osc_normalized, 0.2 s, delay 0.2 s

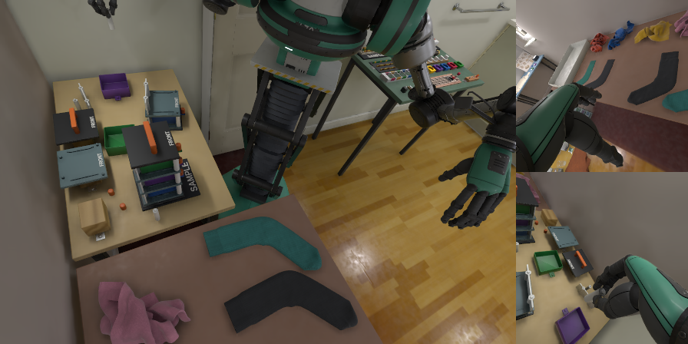R 118 -595 1145, 7 1 -100, 97 -22 7, 6, tips 15 36 124, 24 56 125, 6 57 125, -10 42 56, -22 42 51. L 380 431 1168, 0 0 -100, -100 0 0, 96, tips 15 12 123, 21 -106 124, 4 -106 126, -13 -107 122, -28 -104 102. Base. Camera 825 50 1599, -60 -5 -80, -32 93 18

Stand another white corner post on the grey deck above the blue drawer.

[-0.085, 0.149, -0.142, 0.000, 0.007, 0.221, 1.00, 0.000, 0.000, 0.000, 0.000, 0.000, 0.000, 0.000, 0.000, 0.000, 0.000, 0.000, 0.000, 0.000, 0.000, 0.000, 0.000, 0.000, 0.000, 0.000, 0.000, 0.000, -1.00, 0.000, 0.000, 0.000, 0.000, 0.000, 0.000, 0.000, 0.000, 0.000, 0.000, 0.000, 0.000, 0.000, 0.000, 0.000, 0.000, 0.000, 0.000]
